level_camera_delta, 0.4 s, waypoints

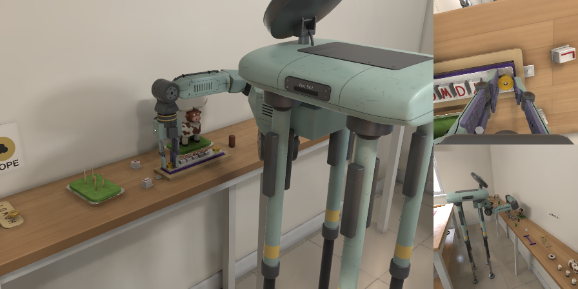R -163 647 1358, 0 100 0, -86 0 -51, 25. Base. Camera 1554, 0 40 92, 100 0 0

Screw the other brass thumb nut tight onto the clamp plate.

R500500500500612500492 B500500500
